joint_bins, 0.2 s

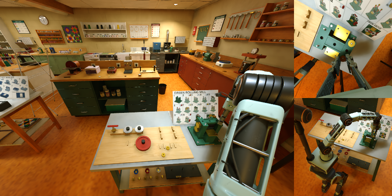R joints 28 38 -7 71 5 70 -87, 531 -316 191, 1 0 -100, 79 -62 0, 22. Torso joints 341. Base. Camera 9 143 678, 84 8 -54, 9 -100 0

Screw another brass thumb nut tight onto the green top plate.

117 130 109 127 142 130 203 23 128 128 128 128
